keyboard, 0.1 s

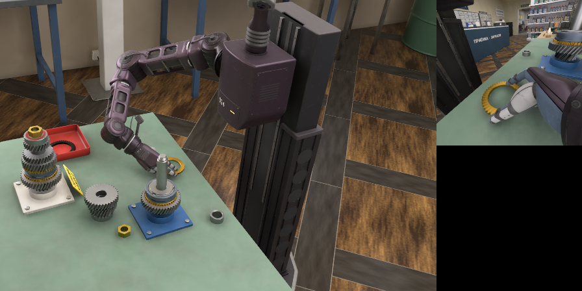R -68 981 1256, 60 71 37, 59 -8 -81, 73, tips 17 -4 105, 20 74 108, 6 90 105, -8 33 51, -17 33 45. Base. Camera 992, 6 58 81, 100 -10 0

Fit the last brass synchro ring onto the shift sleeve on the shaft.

> r3 x15 ring 0 0 -1 little 0 0 -1
